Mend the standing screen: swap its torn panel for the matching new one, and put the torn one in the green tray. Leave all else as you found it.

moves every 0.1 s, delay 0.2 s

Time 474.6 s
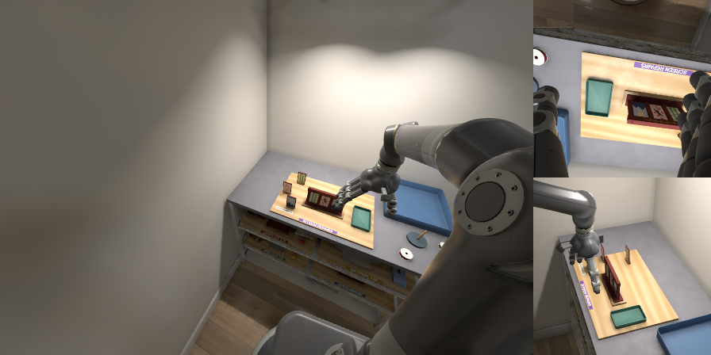C542 R592630357500600500406500533153t500408676i530590678m500590678r470590678e557528270

hold
Ri500503499r500503499
Ri500513494r500513494
Ri500520490r500520490
Ri500528483r500528483
Ri500521485r500521485
Ri500511491r500511491
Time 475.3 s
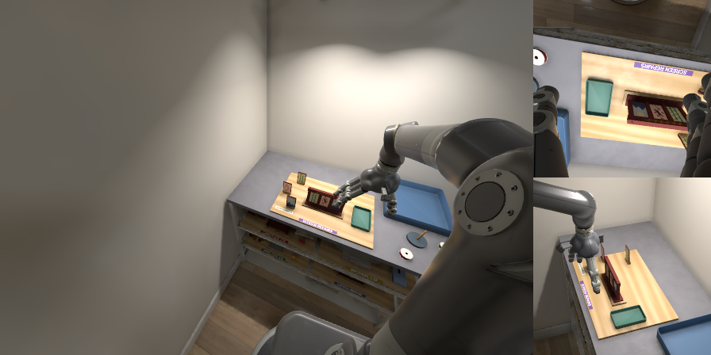C542 R592630357500600500406500533153t500408676i530606671m500590678r470606671e557528270

Ri500505496r500505496
hold
Rt500501500i500507494m500499500r500507494
R499501502500503500500t500509500m500491500
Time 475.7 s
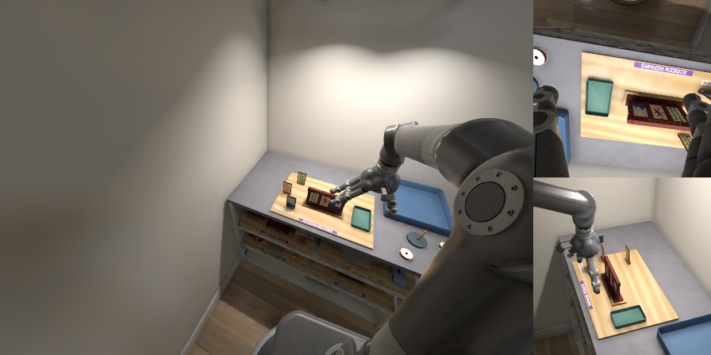C542 R592630357500600500406500533153t500407676i530619662m500590678r470619662e557528270

R498502506500507500500t500512500i500503497m500488500r500503497
R496504511500511500500t500511499m500489499
R495505515501515500500t500509499m500490499
R494506516501517500500t500507500m500489500
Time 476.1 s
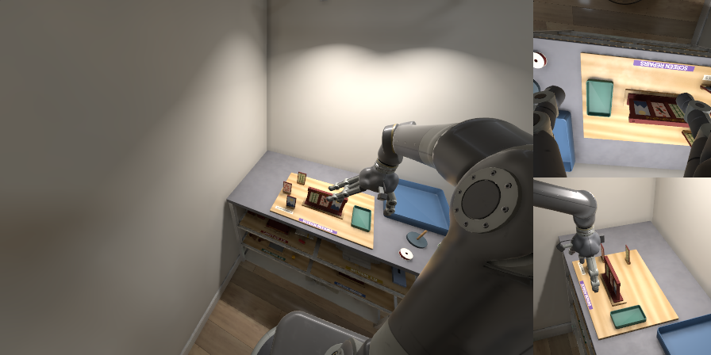C542 R591630359500600500408500540139t500417677i530624658m500579679r470624658e558529271

R494506517501518500500t500507500m500488500
R494506517501518500500t500507500m500488500
R494506517501518501500t500507500m500488500
R494506517501518501500t500508500m500488500
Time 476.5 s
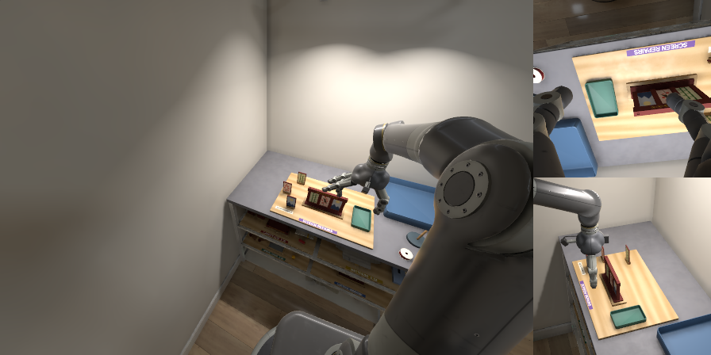C542 R589633366500600501422500563117t500426676i530625657m500566678r470625657e558530277

R494506517501518500500t500508499m500488500
R494506517501518500500t500509500m500488500
R494506517501518500500t500509500m500488500
R494506517501517500500t500510500m500488500
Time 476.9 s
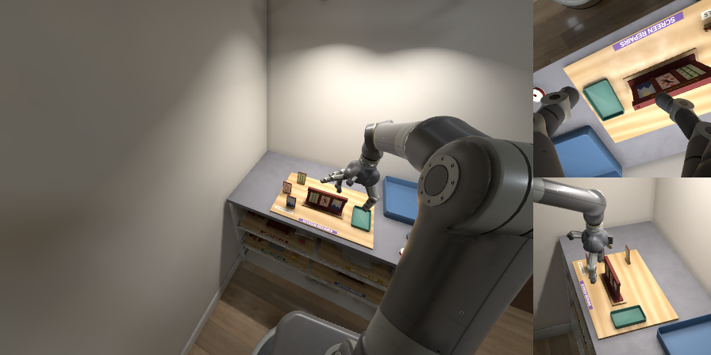C542 R586636374500600502443499582094t500435676i530625657m500551678r470625657e559533283

R494506517501517500500t500510500m500488500
R493505516501518500500t500510500m500495500
R494505517501518500500t500510500m500495500
R494506517501518500500t500511500m500496500
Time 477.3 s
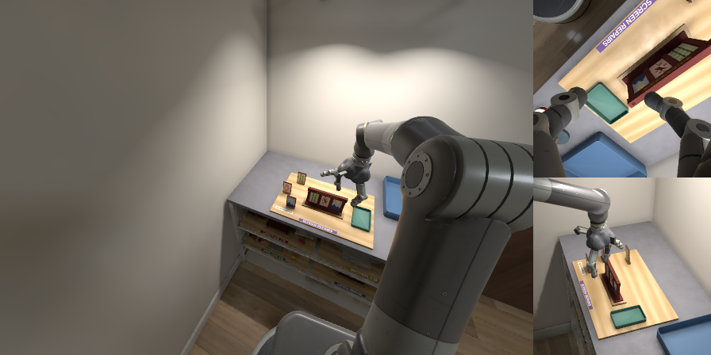C542 R583638381500600502467498594069t500445676i530625657m500537678r470625657e558536289

R494507517501518501500t500512500
R494508517501518501500t500512500
R494509516501518500500t500503499i500499501m500494499r500499501
R494510517501518500500t500509498i500495505m500483496r500495505
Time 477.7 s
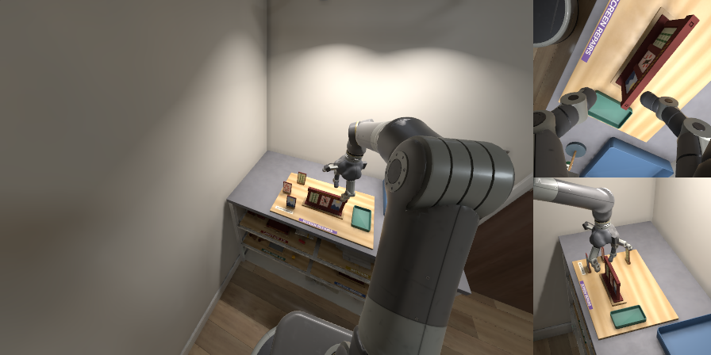C542 R580642390500600503499497600051t500459676i530625657m500533678r470625657e557540297

R494511517501518500500t500503499i500500501m500497499r500500501
R494514517501517500500t500510499i500496503m500492498r500496503
R494516517501517500500t500501501i500502498m500510502r500502498
R495515514501515500500i500504497r500504497
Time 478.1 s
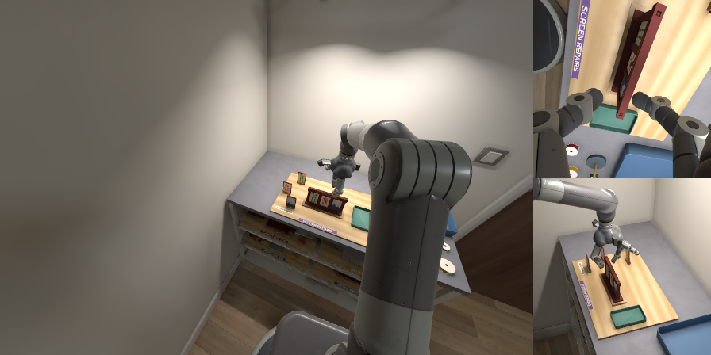C542 R578646397501600503523496597036t500464675i530623659m500524676r470623659e555544303

R496513510501511500500i500505496r500505496
R498508505501506500500i500504496r500504496
hold
Ri500501499r500501499
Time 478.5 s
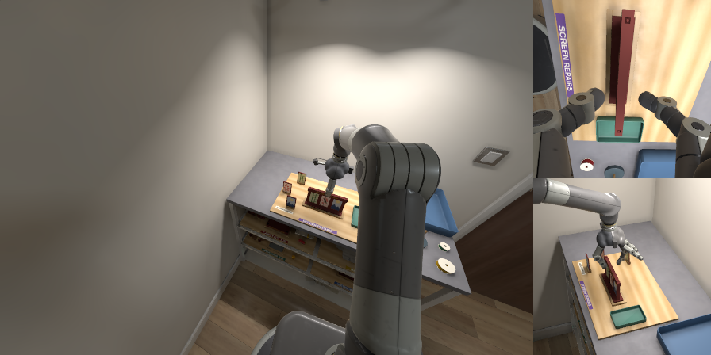C542 R576652402502600504542496591043t500466676i530624658m500532678r470624658e553549309

hold
R500500500t500501500
R500504500t500505500m500496500
R500510500500501500500
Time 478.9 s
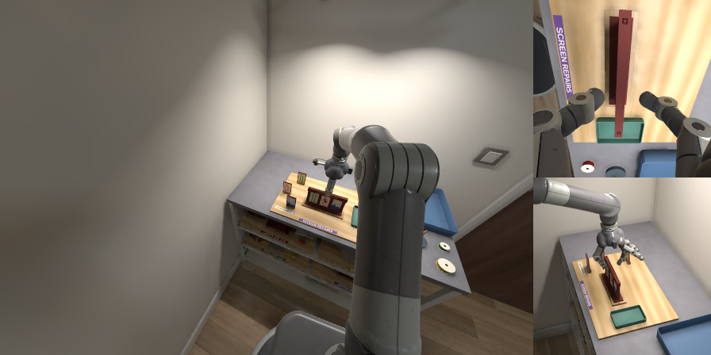C542 R576652402502600504543495590044t500466676i530625657m500532678r470625657e553549309

R500514500t500505500m500496500
R500515500t500505500m500496500
R500513500t500505500m500496500
R500509500t500505500m500496500
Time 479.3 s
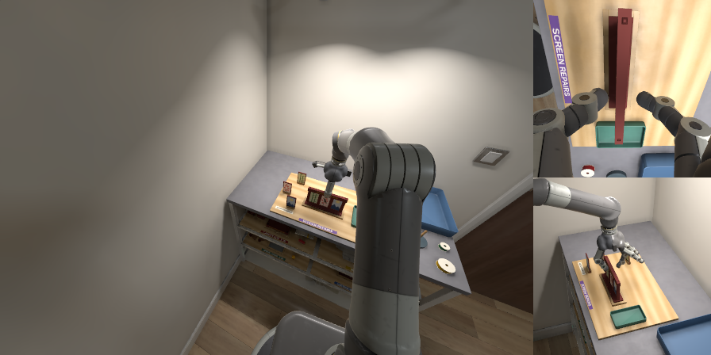C542 R576657402502600504544495590035t500471676i530625657m500528678r470625657e553550310

R500504500t500505500m500496500
Rt500505500m500496500
Rt500505500m500496500
Rt500505500m500496500
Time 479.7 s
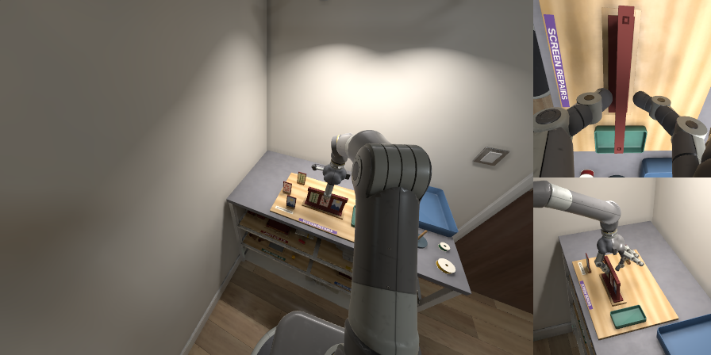C542 R576660402502600504543495590023t500477676i530625657m500523678r470625657e554551312

Rt500505500m500496500
Rt500505500m500496500
Rt500505500m500496500
Rt500499500m500496500
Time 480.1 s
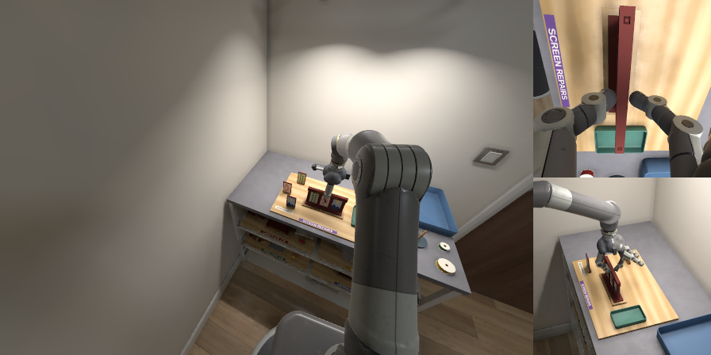C542 R576660402502600504543495590013t500482676i530625657m500518678r470625657e554551312

Rt500504498i500499501m500494497r500499501
Rt500511495i500494505m500483493r500494505
Rt500519492i500493506m500475488r500493506
Rt500519492i500492506m500475488r500492506
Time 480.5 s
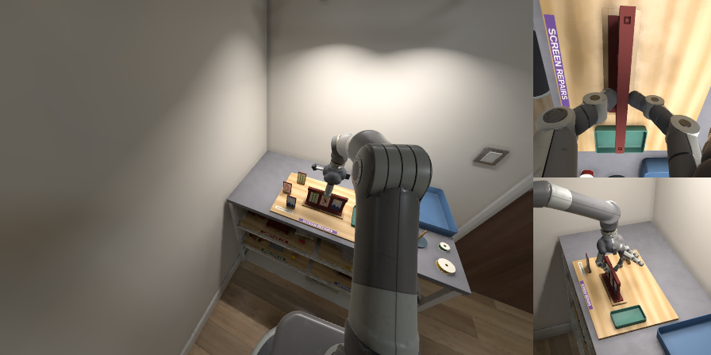C542 R576660402502600504543495590010t500483676i530624657m500516677r470624657e554551312

Ri500492506m500474488r500492506
Ri500492506r500492506
Ri500492505r500492505
Ri500492505r500492505
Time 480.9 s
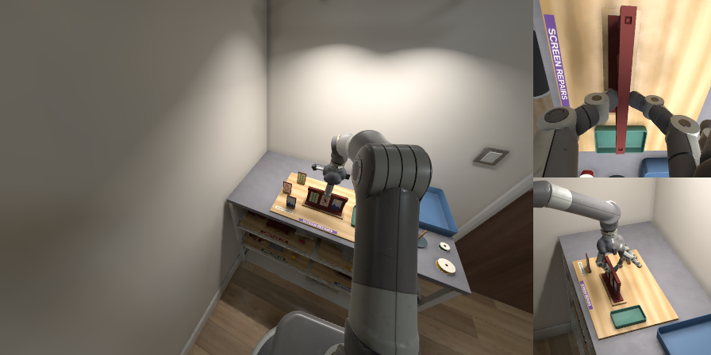C542 R576660402502600504543495590008t500485675i530613666m500516677r470613666e554551312

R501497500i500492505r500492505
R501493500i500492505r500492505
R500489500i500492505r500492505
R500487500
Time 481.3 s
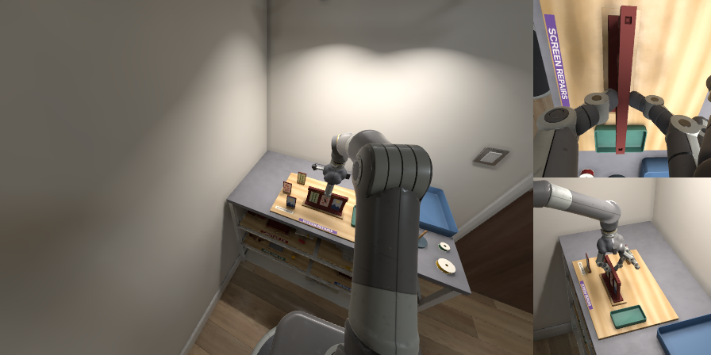C542 R576659402502600504543495590008t500485675i530605671m500516677r470605671e554551311

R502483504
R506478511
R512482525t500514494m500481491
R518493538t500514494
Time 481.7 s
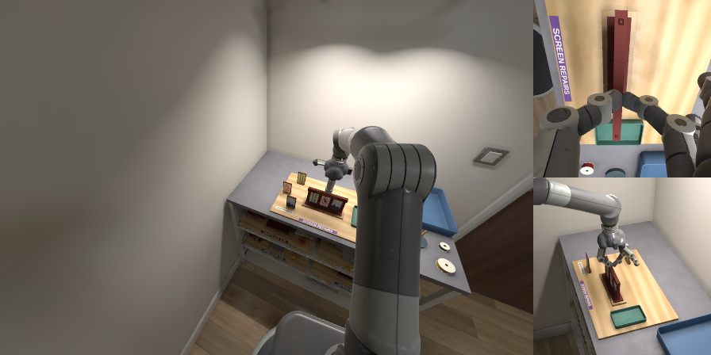C542 R577652404502600504543495590000t500490673i530598675m500507674r470598675e554550310

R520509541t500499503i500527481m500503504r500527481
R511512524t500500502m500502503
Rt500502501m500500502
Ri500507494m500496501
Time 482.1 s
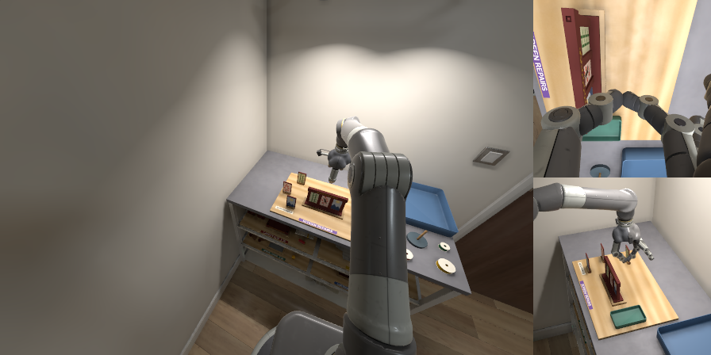C542 R584652418502600503544496590000t500489676i530618663m500510677r470617663e558564321

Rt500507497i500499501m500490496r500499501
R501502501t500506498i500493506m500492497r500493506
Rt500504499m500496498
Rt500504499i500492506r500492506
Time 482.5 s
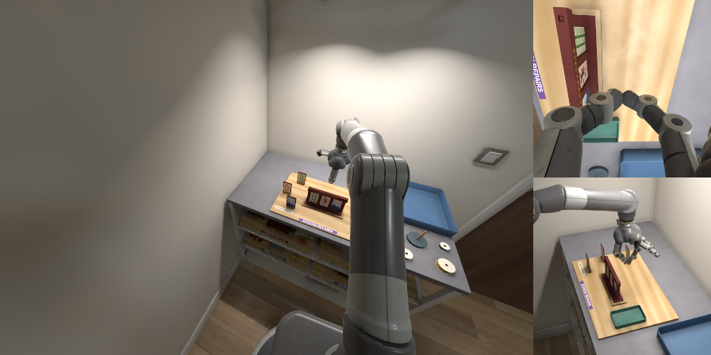C542 R584652419502600504543495590000t500490676i530622660m500509678r470622659e558563322

R498500496t500502499m500498499
R494501488t500493500i500501499m500506500r500501499
R490500479t500482500i500508494m500518500r500507494
R486500471t500481500i500510492m500522500r500510492
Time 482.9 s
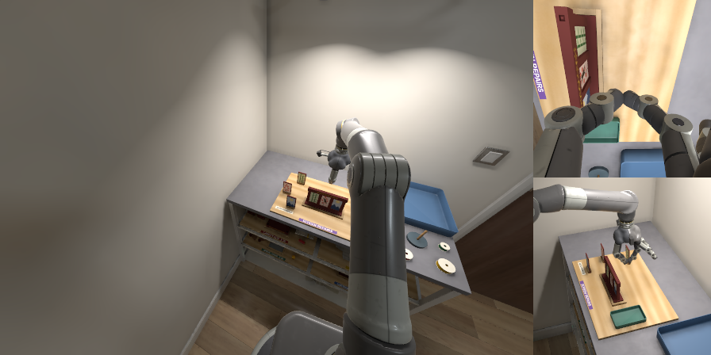C542 R583652417502600504543495590000t500490676i530615665m500510678r470615665e558563321

R485501469t500481500
R488501474
R492501483i500502498
R497501492
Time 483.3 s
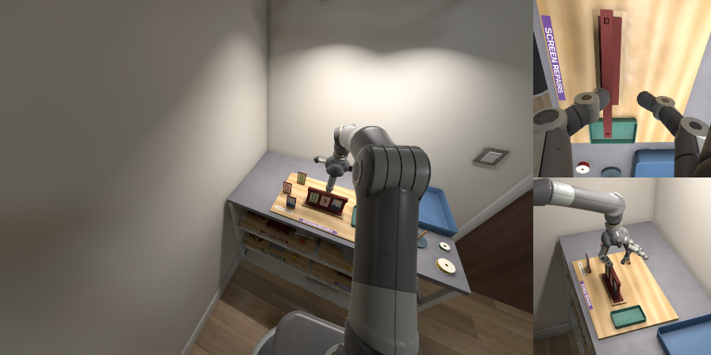C542 R577652406502600505543495590038t500470676i530623659m500531678r470625657e555552313

hold
hold
R500505500t500506500i500502498m500495500
R500511500
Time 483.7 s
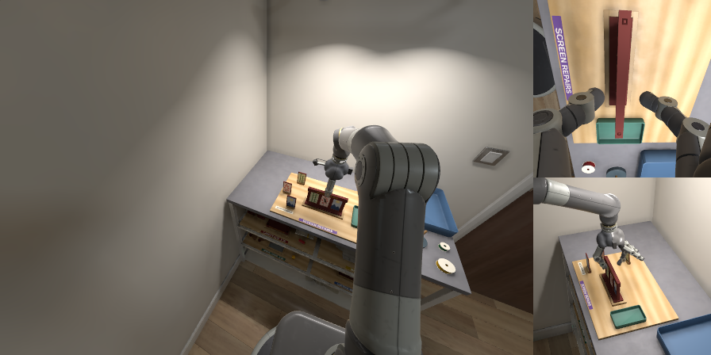C542 R576653402502600504543495590044t500465676i530623659m500533678r470625657e553549309

R500514500t500506500m500495500
R501514500t500506500m500495500
R500511500t500506500m500495500
R500507500t500506500m500495500
